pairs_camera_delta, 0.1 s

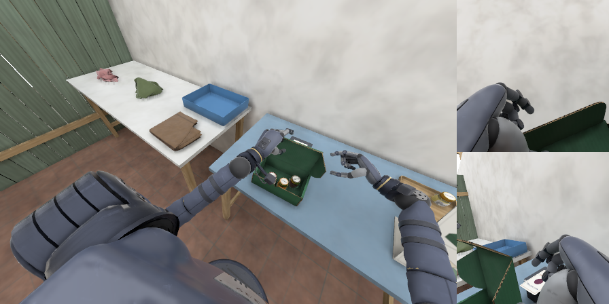R 418 45 601, -77 0 63, 18 -96 22, 38, tips 15 10 124, 15 83 126, 6 44 74, -10 41 66, -21 39 60. L 223 -39 580, 76 -2 65, -28 89 35, 38, tips 15 -10 125, 15 -83 125, 6 -43 74, -10 -40 66, -21 -39 59. Base. Head 35 48. Camera 675, 0 -67 -74

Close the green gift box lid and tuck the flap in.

R: position x=+0 y=+0 z=+0 thumb thumb_x=+0 thumb_y=+0 thumb_z=+0 index index_x=+0 index_y=+0 index_z=+0 middle middle_x=+0 middle_y=+0 middle_z=+0 ring ring_x=+0 ring_y=+0 ring_z=+0 little little_x=+0 little_y=+0 little_z=+0 | L: position x=-7 y=-15 z=-12 rotation rx=-6.0 ry=-2.8 rz=+2.5 grip=-1 thumb thumb_x=+0 thumb_y=+0 thumb_z=+0 index index_x=+0 index_y=-1 index_z=+0 middle middle_x=+0 middle_y=+0 middle_z=+0 ring ring_x=+0 ring_y=+0 ring_z=+0 little little_x=+0 little_y=+0 little_z=+0 | base forward=+0 left=+0 turn_left=+0.0
